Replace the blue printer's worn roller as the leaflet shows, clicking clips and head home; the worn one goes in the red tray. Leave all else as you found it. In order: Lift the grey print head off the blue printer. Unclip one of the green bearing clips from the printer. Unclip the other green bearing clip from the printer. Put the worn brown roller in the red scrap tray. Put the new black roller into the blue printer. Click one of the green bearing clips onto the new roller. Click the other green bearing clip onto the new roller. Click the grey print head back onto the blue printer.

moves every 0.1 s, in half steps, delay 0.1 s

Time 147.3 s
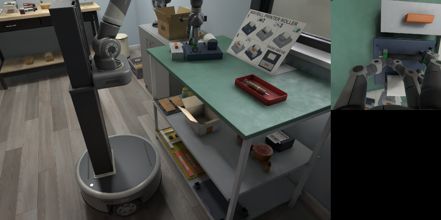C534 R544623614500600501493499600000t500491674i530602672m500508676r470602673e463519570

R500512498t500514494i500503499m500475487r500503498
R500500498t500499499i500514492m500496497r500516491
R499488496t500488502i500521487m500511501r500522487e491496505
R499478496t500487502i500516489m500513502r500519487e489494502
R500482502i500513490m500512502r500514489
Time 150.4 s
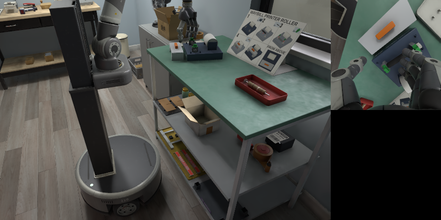C534 R531617622500600500564500577089t500436676i530550678m500548678r470549678e452515572

R475504514500534500500t500511500i500489500m500495500r500490500
R477502515500534500500t500511500i500495500m500495500r500495500
R477502515500534500500t500512500i500496500m500496500r500497500
R478502513500534500500t500512500
R477502515500534500500t500507500i500499500m500500501r500499500
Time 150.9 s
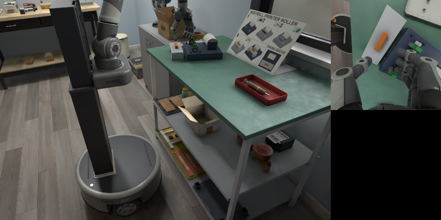C534 R524618626500600500586500551063t500451676i530537678m500538678r470537678e449514573

R475500514500534500500t500505499i500496499m500496499r500496499
R475500514500534500500t500503500i500499500m500499500r500499500
R477500515500534500500t500505500i500498500m500497500r500498500
R480500513500530502500t500512498i500495499m500494499r500495499
R484502512500526502500t500502500i500499500m500499500r500499500
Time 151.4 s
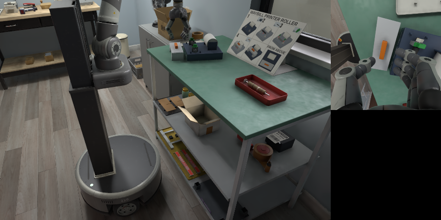C534 R518618630500600500598500520051t500460675i530535678m500534678r470535678e445514573

R491510507500516500500i500502500m500502500r500502500
R495518503500506500500t500497501
R498514500
hold
hold
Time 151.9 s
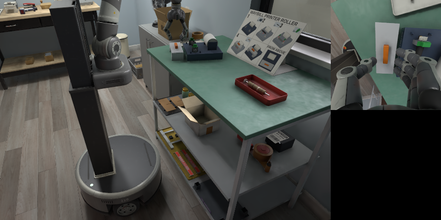C534 R515621632500600499600500507048t500463675i530535678m500535678r470535678e445514575

hold
hold
R500518500t500508500i500493500m500492500r500493500
R500536498t500502500i500499500m500499500r500499500
R500544500t500510498i500495499m500495499r500495499
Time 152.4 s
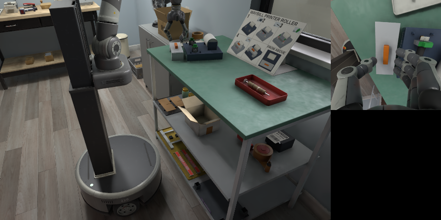C534 R515624632500600500600500507043t500465676i530533678m500532678r470533678e445514575

R500538500t500504500i500496500m500495500r500496500
R500528500m500496500
R500520500t500503501i500497501m500496501r500497501
R500510500502500498500i500496501m500497501r500497501
Rt500505499i500498500m500497500r500498500
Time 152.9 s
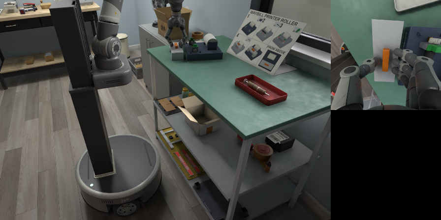C534 R515632632500600500600500507033t500471676i530528678m500527678r470528678e447516578

Rt500514496i500493498m500492498r500493498
Rt500519493i500490497m500489496r500489497
Rt500501501i500497500m500496500r500497500
Rt500493503i500498502m500502502r500498502
Rt500498502i500502501m500500501r500502501
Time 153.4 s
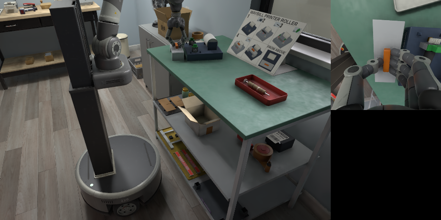C534 R515632632500600500600500507016t500481673i530521677m500520677r470521677e447516578

Rt500513495i500494498m500493497r500494498
Rt500526489i500487495m500486495r500487495
Rt500527487i500486495m500485494r500486495
Rt500523489m500485495
Rt500523489i500487496r500487496
hold
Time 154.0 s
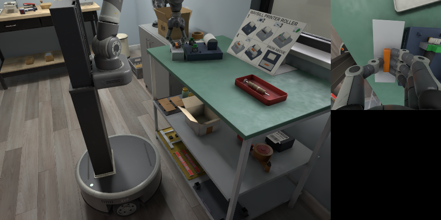C534 R515632632500600500600500507012t500484673i530519677m500519677r470519677e447516578

hold
R500482500
R502460500
R511432498
R523410497e490494486
R535402495
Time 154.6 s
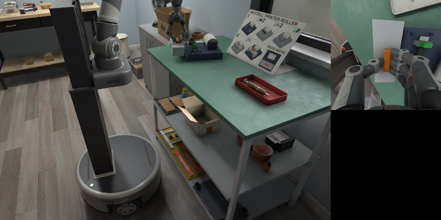C534 R516624632500600501600500507012t500484673i530519677m500519677r470519677e446514575

R545408497
R566428494
R582452495
R584482493
R574502493
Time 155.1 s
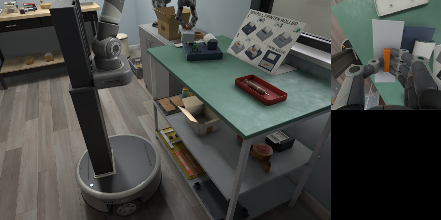C534 R534602631500600500600500507012t500484673i530519677m500519677r470519677e450516576

R551512496
R527512498
R508508499
hold
hold
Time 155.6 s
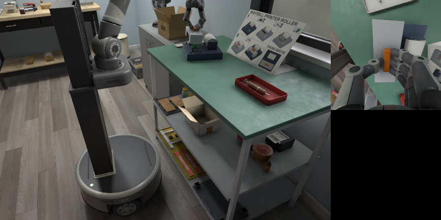C534 R544604630500600500600500507012t500484673i530519677m500519677r470519677e459522581

hold
Ri500486494m500484494r500486494
hold
R500498498
hold
hold
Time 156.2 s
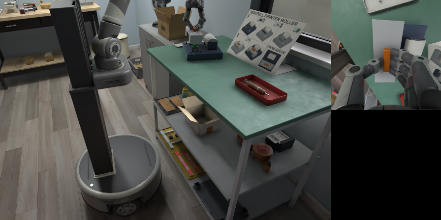C534 R543604630500600500600500507011t500484673i530519677m500519677r470519677e458521581

R500498500
R498512500501500496500
R494534499501500492500
R492550499501500492500
R496552499
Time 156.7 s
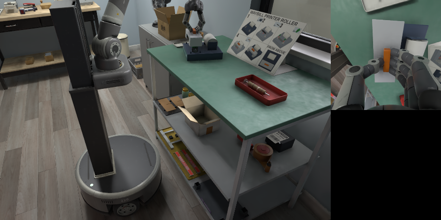C534 R543610630504600501600496507011t500484673i530519677m500519677r470519677e457521580

R498544500
R500532500
R500522500
R500520498
R498520500t500522490i500486495r500486495
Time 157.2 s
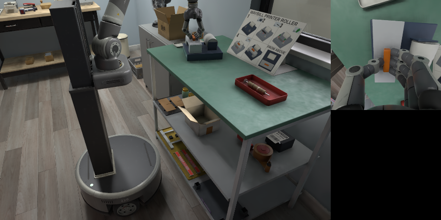C534 R543619630505600501600495507011t500484673i530519677m500519677r470519677e458521582

R498528500
R498532500t500523489i500487496m500486495r500487496
hold
R498530502
hold
hold
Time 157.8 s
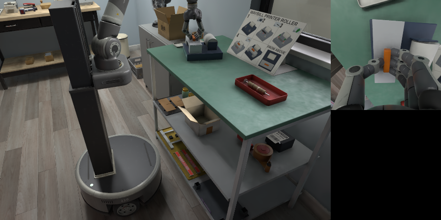C534 R543620629506600502600494507011t500485673i530519677m500519677r470519677e457521582

R500518502
R500508502
R498500502
R498492502
hold
R500492502500500500500
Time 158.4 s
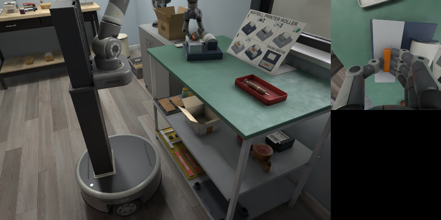C534 R543619630505600501600495507012t500484673i530520677m500520678r470520677e457521581

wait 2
R498496502t500512495i500493498m500492498r500493498
Rt500501500i500499500m500499500r500499500
R500498502t500498500i500501500m500501500r500501500
Rt500497500i500503500m500503500r500503500
R498502500t500497499i500504499m500504499r500504499
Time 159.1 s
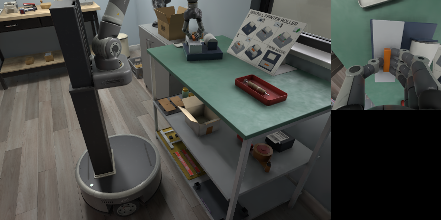C534 R543619630505600501600495507015t500483674i530521678m500521678r470521678e457521582

R498498500t500490501i500508500m500508500r500508500
R500474500t500481501i500516500m500515500r500516500
R498448500t500473502i500522501m500522501r500522501
R482430497t500473501i500522500m500522500r500522500
R466422497
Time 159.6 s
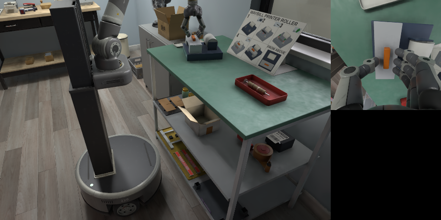C534 R542614630505600501600495507045t500467675i530536678m500535678r470536678e456520580

R456426497t500489500
R454438497r500503500
R462456496
R474470498
R488486500
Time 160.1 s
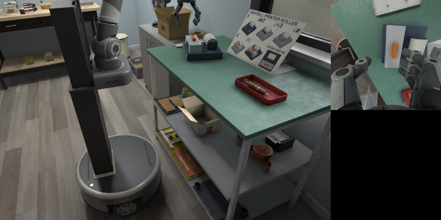C534 R532595629506600501600494507078t500448676i530550678m500550678r470550678e447514572

hold
R500502500
hold
hold
hold
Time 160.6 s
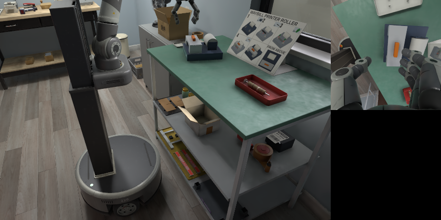C534 R530594629505600501600495507079t500448676i530550678m500550678r470550678e446513572

hold
hold
hold
hold
hold
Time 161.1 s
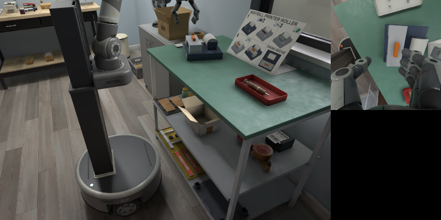C534 R530594629505600501600495507079t500448676i530550678m500550678r470550678e446514572

done
